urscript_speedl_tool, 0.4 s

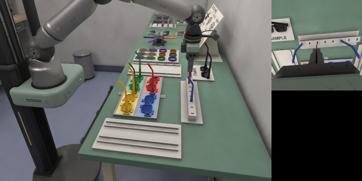R 226 398 839, 2 100 -1, -17 0 -99, 3. Camera 522, -1 51 86, 100 3 0

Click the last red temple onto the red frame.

speedl(in_tool([-0.134, -0.102, 0.008, 0.01, -0.02, 0.03]), a=5)
rq_move(254)
